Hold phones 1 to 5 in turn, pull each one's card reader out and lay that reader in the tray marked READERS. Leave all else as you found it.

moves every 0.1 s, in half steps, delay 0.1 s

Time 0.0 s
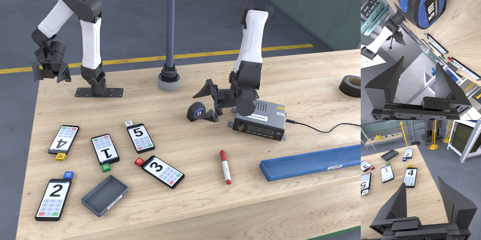C542 R390655468505540409402483487075 L521665452405531508510552415075

hold
R501502498502496501500
R504510493509482505500
R509524484522458510500
R511542474536428521500
R507560460548400534500
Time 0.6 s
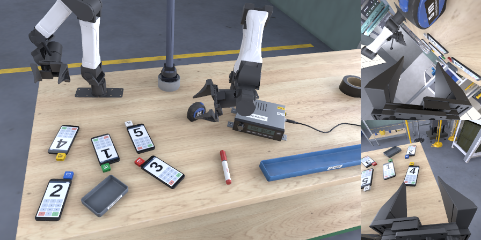C542 R391656466514545412405482476075 L521665452405531508510552415075

R497576443554380551500
R488586411555366570500
R487588363550358587500
R504576308534360601500
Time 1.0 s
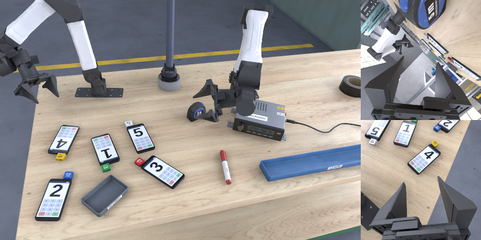C542 R390672452543584466464481409075 L521665452405531508510552415075

R553558261516366604500
R620534237496378601500
R690508246481396588500
R738484289472416569500
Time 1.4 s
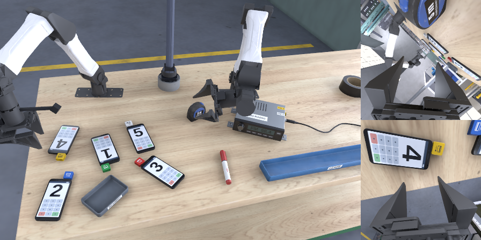C542 R401682406492599488550494414075 L521665452405531508510552415075

R744470351470438548500
R710474412477456529500
R634486461487476515500
R556500487
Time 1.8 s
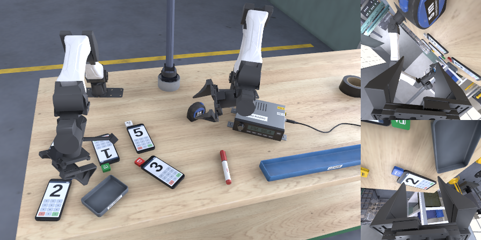C542 R443676378473588461580498440075 L521665452405531508510552415075

R507506498
hold
hold
R494516500501500502460
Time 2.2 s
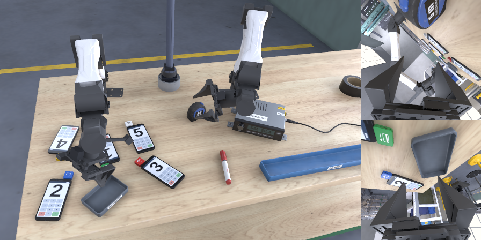C542 R447676378473588460582499442075 L521665452405531508510552415075

R493526502503498503460
R493534504503498503460
R490536506505500504467
R491542504
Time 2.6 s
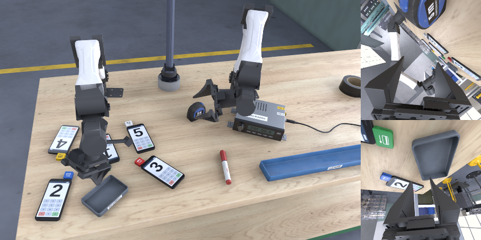C542 R447679378473588461582500443022 L521665452405531508510552415075

R491548502503500503500
R491554502
R491552504
R491544502
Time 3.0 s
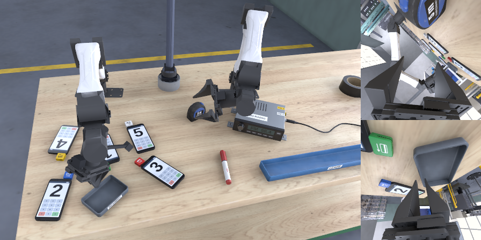C542 R447685378473588461582500443018 L521665452405531508510552415075

R491536504
hold
R491522504
hold
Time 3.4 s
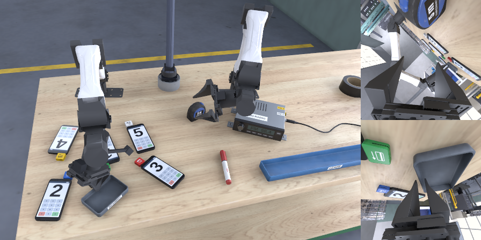C542 R447688378473588461582500443018 L521665452405531508510552415075

R491520504503500503482
hold
hold
hold
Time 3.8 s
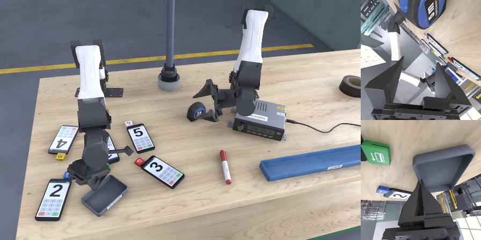C542 R447688378473588461582500443002 L521665452405531508510552415075

R491500502 L498500499499502498500
R492470498499500502500 L494502498493506494500
R501450502498494501500 L487500494488512490500
R513450514496484499500 L475496487480518488500
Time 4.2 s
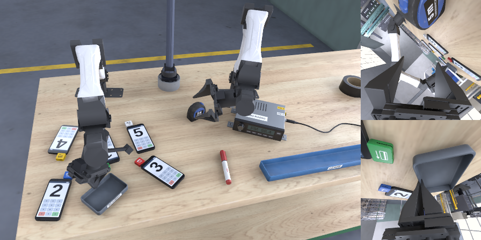C542 R447686379473588462583502444002 L520665453406534510508549413075

R520450539494472498500 L468494483477520485500
R532446571494462498500 L462492481476522483500
R542448593492456498500 L460490480474522480500
R545460604494456498500 L458490480474524480500
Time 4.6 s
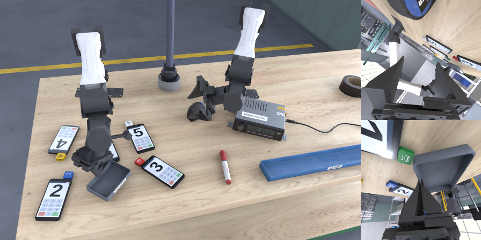C542 R451680391481588457593502463002 L513663450412544516500535406075

R543474614496458499500 L464492481476522483500
R539484619498460499500 L469494483478520483500
R538490623498460499500 L479498488483516487500
R541490620496460499500 L486500492488512490500
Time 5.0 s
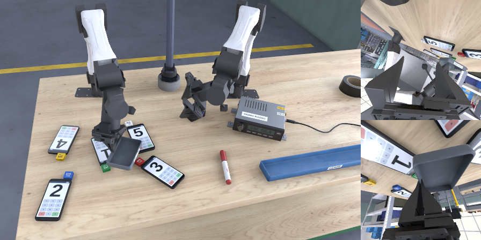C542 R459677413493588454599502488002 L508661447419555520491522403075

R542490618497460497500 L493502496491506493500
R543492618497460497500
R540496622497462497500
R539502621498464499500
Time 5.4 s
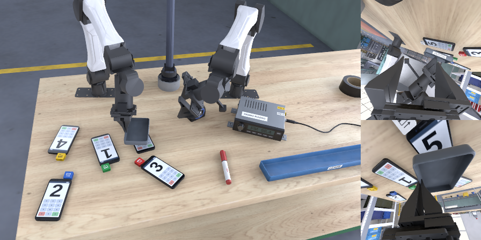C542 R467677436505588453599502513002 L507662447421557521489520403075

R537506619498462499500
R538508617498462499500
R534510609498462499500
R533512597496464499500
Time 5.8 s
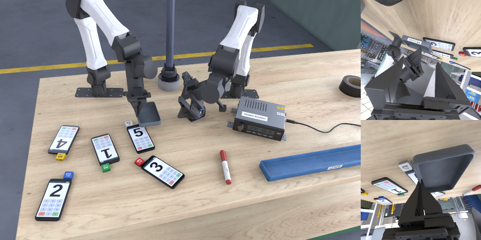C542 R475678458517588456593501537002 L507662447421557521489520403075

R526514576497468497500
R520516555499472498500
R512516537500478500500
R509516521500482500500
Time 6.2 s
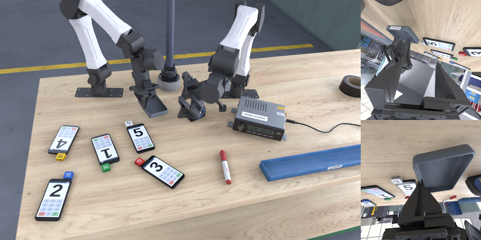C542 R479681469524588459584502554002 L507662447421557521489520403075

R505514512
R505508505501494498500
hold
hold
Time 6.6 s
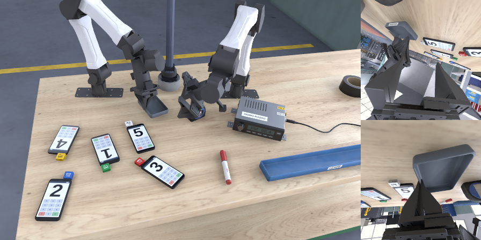C542 R479683471526588461582502557002 L507662447421557521489520403075

R507514498501498498500
R508528492501500496500
R508536494
R503534497
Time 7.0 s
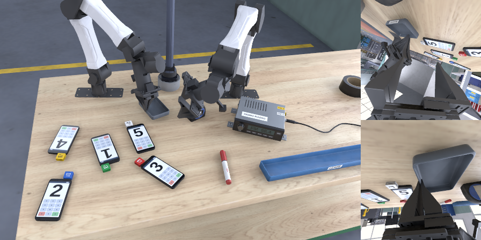C542 R480686470527588461582500557002 L507662447421557521489520403075

R502528499
R501522498
R501522498
R501522498502500501512
hold
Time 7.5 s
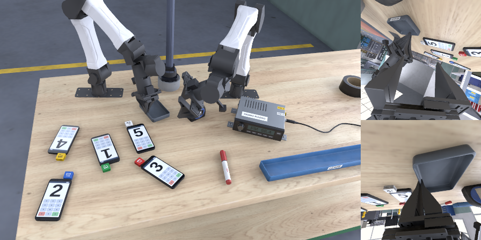C542 R480688470527588461582500557002 L507662447421557521489520403075

R498520499
hold
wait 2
R498492501500500500500 L491488493495504496475
R501466498499500498500 L484476489491508493500
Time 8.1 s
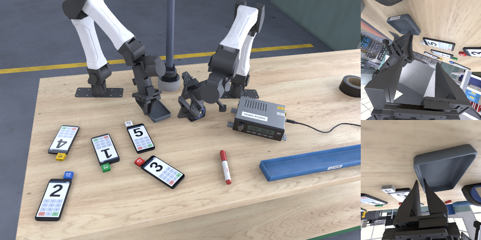C542 R481688469528587460582499557014 L507662447421558521489519403075

R500446494 L465468476486514490500
R499436487497502495540 L451474461481518486500
R476448466495504495540 L436486449478520483500
R445468445494506498540 L431498443476522483500
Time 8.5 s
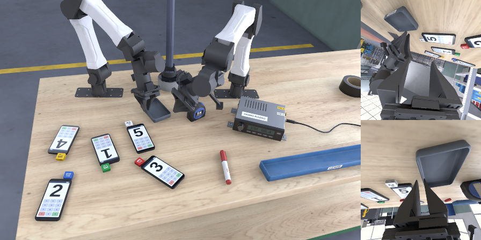C542 R479681468528587460583500556034 L500656442426564521481511402050

R429482422494506498530 L432506446478520483500
R423492414494506498500 L440512454480518484500
R414506413496506499500 L452516466483516485500
R410514414498506501500 L464518473487514488500
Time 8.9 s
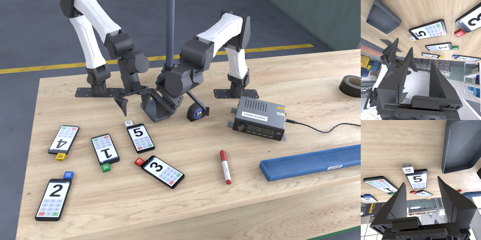C542 R466677453526585455585502552074 L488656432435574519470499405050

R409510410496506501500 L476520483490512491500
R414506407496506501500 L486520490494508492500
R426502415494506498500 L493516496495506495500
R442504427492506498500
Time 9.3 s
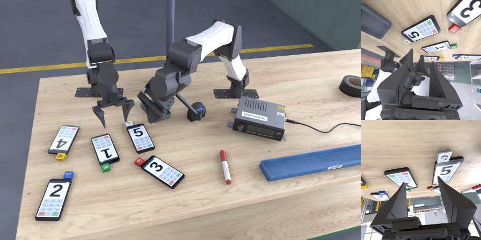C542 R449680437523585452587504549074 L484658429440577519464495407050

R459514453 L496508499
R475522476498502499500
R488518490501502498500 L496508499
R496516501
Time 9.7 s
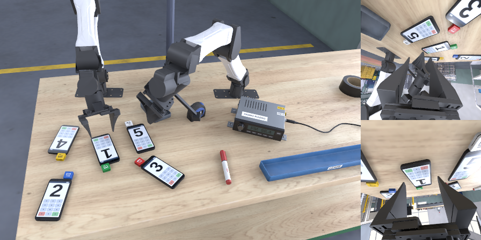C542 R442682429523583449588505546074 L484658429440578519464494407050

hold
hold
R492518506503500503500
R488526507505500504500
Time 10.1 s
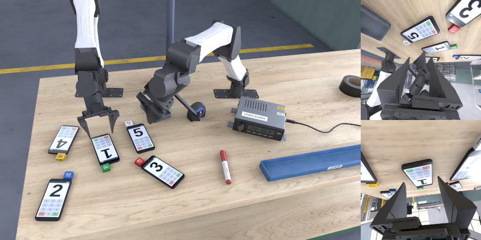C542 R442682429523583448589504546074 L484658429440578519464494407050

R488530507
R493530504503502503500
R497530503
R497530503
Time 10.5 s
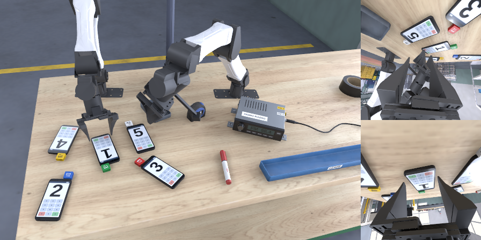C542 R441686430521584450589505546074 L484658429440578519464494407050

R497526503
R499522504
hold
hold
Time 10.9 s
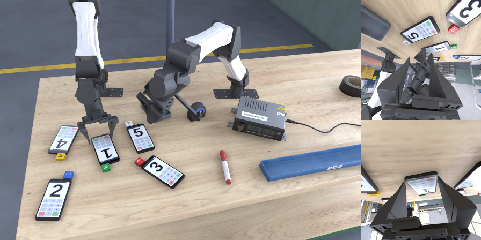C542 R441689430521584450589505546074 L484658429440578519464494407050

R496514505502500501483
hold
hold
hold
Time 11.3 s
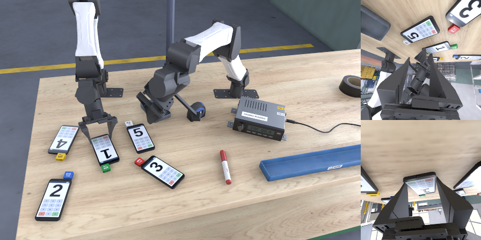C542 R441689429521584450589505546067 L484658429440578519464494407050

R501496498498500499490 L490510497
R504468485490500497490 L482514497497504497500
R507446481488492499500 L471520494493506496500
R515432483487482501500 L457524490491508495500
R521428485485472500500 L448530485490506497500
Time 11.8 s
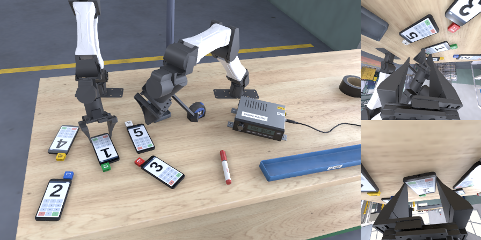C542 R441687430522584451587505548067 L481660428441579518462492408050

R523430494487464503500 L446538487490506497500
R522438504488460505500 L456542494
R518444509490458506500 L469540500
R517450513490458506500 L482532503501500498500
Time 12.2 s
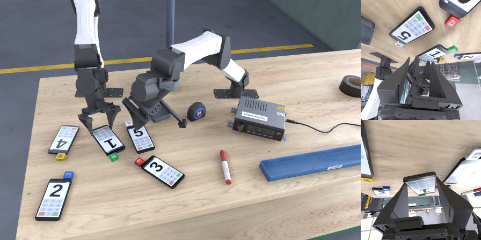C542 R443678433529584455575510566067 L472665427442580516459488410050

R515452515492460506500 L493526504
R517452515492460506500
R515452515490460506500
R517456515491462504500
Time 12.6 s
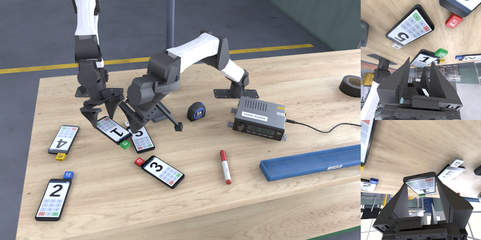C542 R444674438533587464555513582067 L471667427442580516459488410050

R515460515491466504500
R514464508491472502500
R514468502492480500500
R513472497492488498500
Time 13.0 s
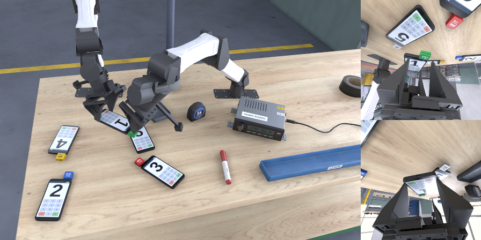C542 R445670442536588469540515591067 L471667427442580516459488410050

hold
hold
R510480488
hold
L496508507499498498500
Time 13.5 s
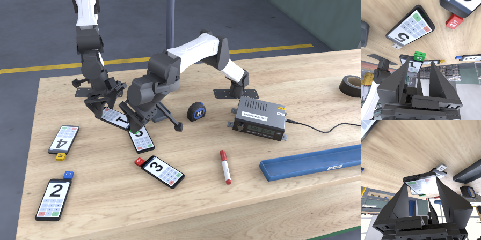C542 R445669443536589471536515592067 L471668427442580516459488410050

L490504512497496497500
L487512517497496497500
L485520515499496498500
L487520509
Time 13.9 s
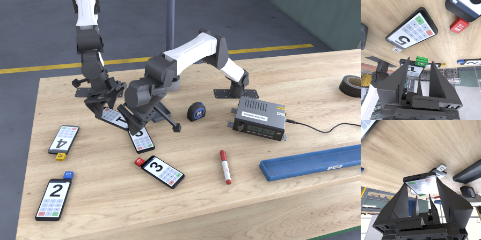C542 R445669443536589471536515592067 L469673429444582516460491409050

L487508503
L489498501
hold
L497490503498500499500
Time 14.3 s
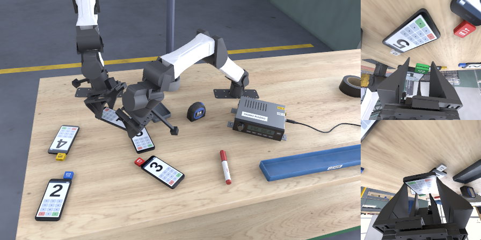C542 R445669444536589471536515592067 L468676429444581515461490409050

L499492504498500499465
L498490501
hold
hold
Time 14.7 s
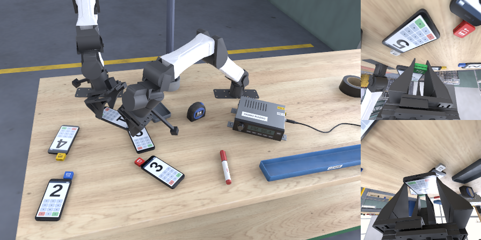C542 R445670444536589472536515592067 L468676429444581515461490409025

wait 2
R498484493493500502500 L514496496498496493500
R476494510501506511500 L543506481497490482500
R453502526509510521500 L568516473495486474500
R439508541517514530500 L593524464493482465500
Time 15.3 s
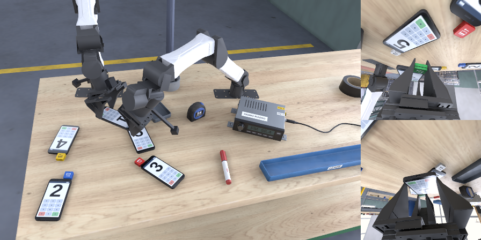C542 R445669444535589472536515592067 L469676429445582514461490408025

R423512553521516537500 L617530454494476457500
R410516562525520543500 L636534447493472450500
R396518573530522550500 L654536442491470443500
R385518584534524555500 L670538436491468437500
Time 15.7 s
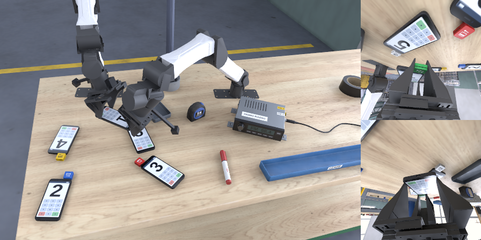C542 R444670445534590473536514592067 L471677428447584514462491408025

R380518587536524558500 L677540434491466435500
R380518587
L637528447
hold
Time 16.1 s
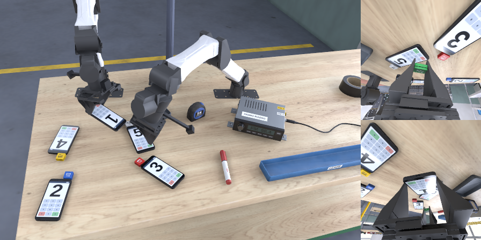C542 R432672454514598483541510591067 L488680420463593505472494404025

hold
R500494494495508496500 L493500525502508499500
R512492480487512486500 L474488534501514511500
R516492465484518483500 L472482554501520513500
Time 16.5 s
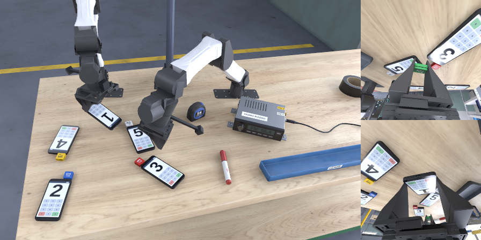C542 R430672455512598484544509589067 L490681421466594506471495404025

R516496457486524484500 L477476573501520511500
R518498451486528482500 L478470592500518508500
R520498443485532481500 L475470603500518508500
R524500438483534481500 L473476611502520507500
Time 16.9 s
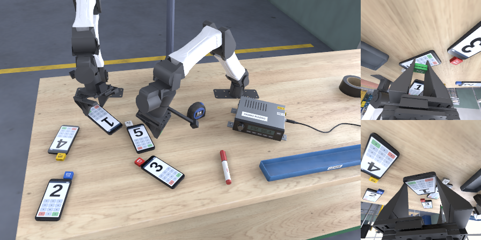C542 R433673448518595474559510580067 L487679437464593511460496408025

R526504437483534481500 L474482613504520507500
R530508438483532481500 L476486614505518505500
R530512440485530481500 L478488616505518505500
R528518444485530481500 L478492616504520507500
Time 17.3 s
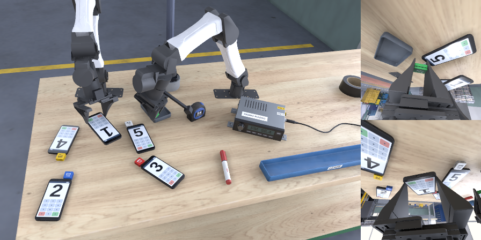C542 R437675437521590461576510565067 L482677457464591518449497414025

R527524447486530482500 L479496612504520507500
R525526457486528484500 L481502596502518507500
R519526464487524486500 L484508579503518505500
R509522476490518491500 L489520555503516503500
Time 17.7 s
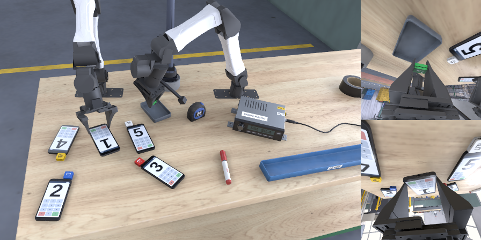C542 R441679430521585451587506549067 L479679475464590524439497421025

R505516481491512493500 L492526535503512503500
R504508487 L495518519501508502500
R505502489495502496500
R505500491 L498504508
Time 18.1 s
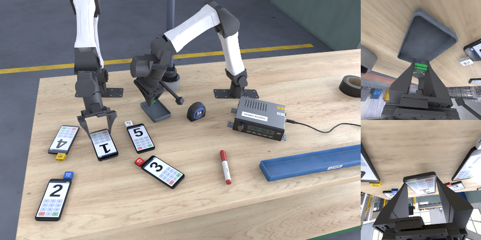C542 R441682429521583449590505544067 L478682478465590526436497423025

hold
L498506508
L495510509502502501500
L494514513
R508508494497500497500 L494520513502500501500
R511520497499498498500 L497524512
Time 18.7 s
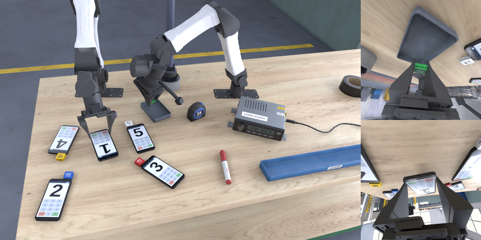C542 R441682429521583449589505544067 L477682479464590526435496424025

R511528499 L500530508
R509530496499498498500 L500536508
R506530502501498498500 L502536509
R502528507504500499500 L502528507
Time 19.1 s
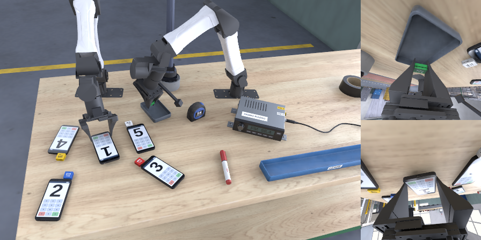C542 R442688430521584451589504545067 L477686479464589526436496423025

R502518507 L502520507
R503514505502498501510 L500514506502502499510
L502512507503500497506
hold
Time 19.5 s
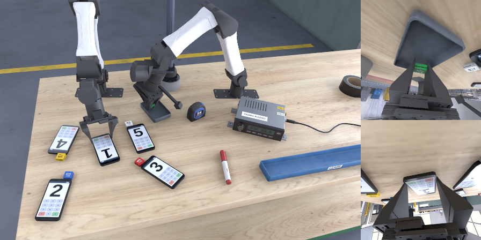C542 R442689430521584451589504545075 L477688479464589526436496424034

hold
hold
hold
R499482502500500500500 L499486502502500501500
R498454493498502499500 L496462499499500502500
